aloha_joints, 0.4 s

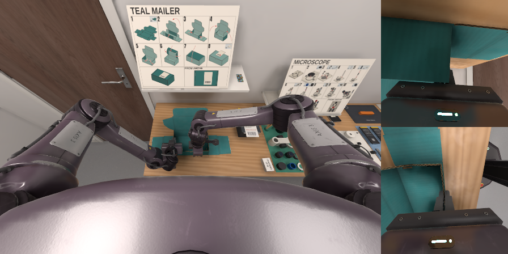R joints 69 17 -110 91 -64 -20 72, 363 -36 65, -2 0 -100, -100 -1 2, 2. L joints 68 18 -147 95 22 -73 124, 445 104 48, 81 2 -59, -2 100 0, 2. Torso joints 858. Base. Head 0 60. Camera 118 1 773, 50 0 -87, 0 -100 0
[1.189, 0.313, -2.574, 1.662, 0.377, -1.277, 2.157, 0.02, 1.203, 0.303, -1.916, 1.596, -1.122, -0.345, 1.258, 0.02, 0.858, 0.000, 0.000, 0.000, -0.002, 1.046]

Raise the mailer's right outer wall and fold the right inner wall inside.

[1.174, 0.336, -2.542, 1.649, 0.342, -1.220, 2.149, 0.00, 1.204, 0.302, -1.915, 1.593, -1.123, -0.342, 1.258, 0.35, 0.857, 0.000, 0.000, 0.000, -0.003, 1.046]
